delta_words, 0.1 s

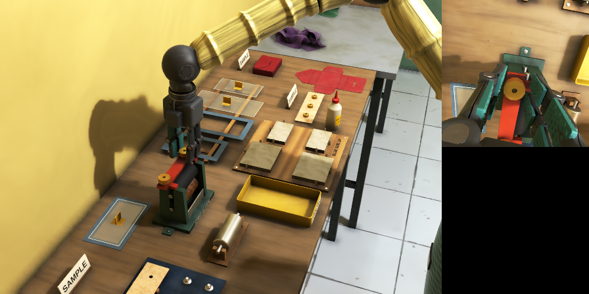R -88 792 1110, 0 100 -1, 88 0 -48, 35. Camera 931, 0 58 82, 100 0 0

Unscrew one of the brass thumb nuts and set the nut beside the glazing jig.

R away 1 tipaway 0
